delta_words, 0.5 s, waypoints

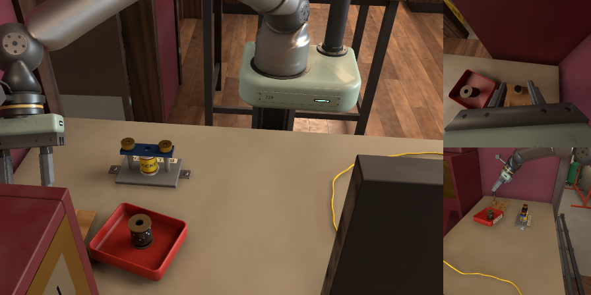R -288 483 474, 8 78 -62, -99 0 -13, 44. Camera 601, 0 63 78, 100 -1 0

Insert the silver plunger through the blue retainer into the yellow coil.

R down 11 tipaway 0 close 18
